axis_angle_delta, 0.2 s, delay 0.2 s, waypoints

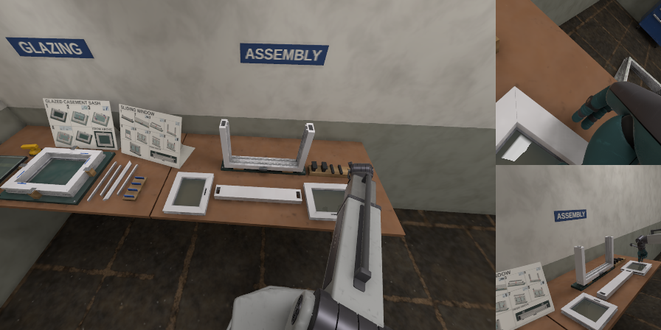R 599 -305 48, -1 21 -98, 4 -98 -21, 53, tips 15 14 122, 23 82 123, 6 81 123, -9 31 78, -18 32 70. Base. Head 5 48. Camera 32 177 873, 67 6 -74, 9 -100 0

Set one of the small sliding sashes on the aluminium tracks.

position: 0.0 0.0 -1.8; rotation: -0.97 0.19 0.17 0.3; gripper: 5.4; thumb: 0.0 0.0 0.0; index: 0.0 0.1 0.0; middle: 0.0 0.0 0.0; ring: 0.0 0.0 -0.1; little: 0.0 0.0 0.1
base: 0.0 0.0 0.0
